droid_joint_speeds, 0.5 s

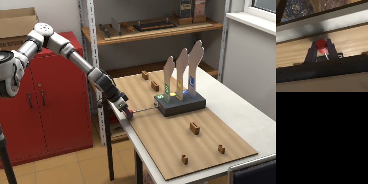R joints -74 105 119 119 126 43 105, 736 174 33, 51 8 -85, -17 99 -1, 27. Torso joints 658. Base. Camera 578 -1091 827, 14 87 -47, 98 -17 -3

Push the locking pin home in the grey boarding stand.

[0.34, -0.05, 0.04, -0.57, -0.40, -0.12, 0.37, 1.00, 0.000, 0.000, 0.000, 0.000]
